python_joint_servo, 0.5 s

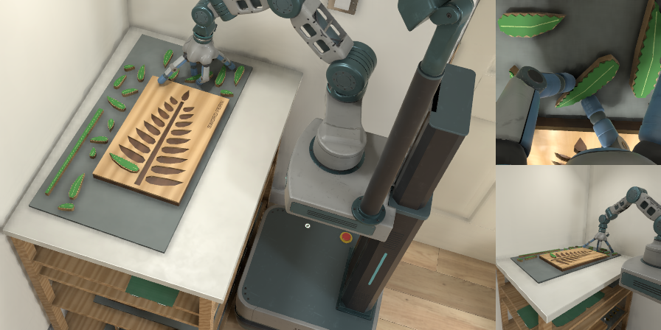R joints 81 -70 45 86 -7 46 -137, 552 -216 28, 8 7 -99, -67 74 0, 18, tips 0 -18 158, 123 0 139, 0 19 158, -122 0 140. Torso joints 595. Base. Camera 91 1109 1491, 11 -58 -81, -95 -29 8
arm.servo_j([1.408, -1.230, 0.785, 1.496, -0.121, 0.795, -2.395])
arm.gripper.move(0.018)
arm.move_thumb(0.000, -0.018, 0.158)
arm.move_index(0.123, 0.000, 0.139)
arm.move_middle(0.000, 0.019, 0.158)
arm.move_ring(-0.122, 0.000, 0.140)
torso.move(0.595)
base.move(0.000, 0.000, 0.000)

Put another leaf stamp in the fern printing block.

arm.servo_j([1.398, -1.217, 0.705, 1.495, -0.132, 0.875, -2.382])
arm.gripper.move(0.003)
arm.move_thumb(0.000, -0.016, 0.157)
arm.move_index(0.112, 0.000, 0.148)
arm.move_middle(0.000, 0.014, 0.156)
arm.move_ring(-0.113, 0.000, 0.147)
